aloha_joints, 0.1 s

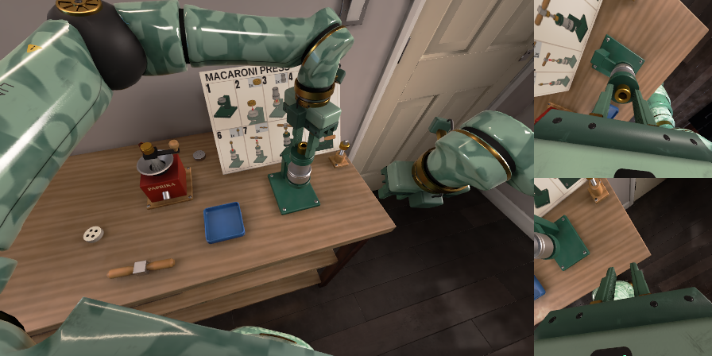R joints 83 53 -81 130 -150 105 35, 437 -196 1008, 35 3 -94, 12 -99 1, 26. L joints 106 8 -101 77 -109 99 -8, 506 2 1043, 1 0 -100, -71 -71 0, 35. Torso joints 353. Base. Camera 135 14 1383, 61 12 -78, 19 -98 0
[1.852, 0.140, -1.763, 1.348, -1.900, 1.732, -0.136, 0.31, 1.445, 0.925, -1.415, 2.263, -2.618, 1.836, 0.615, 0.24, 0.353, 0.000, 0.000, 0.000]

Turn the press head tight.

[1.833, 0.148, -1.736, 1.356, -1.937, 1.753, 0.281, 0.31, 1.445, 0.925, -1.415, 2.263, -2.618, 1.835, 0.615, 0.24, 0.353, 0.000, 0.000, 0.000]
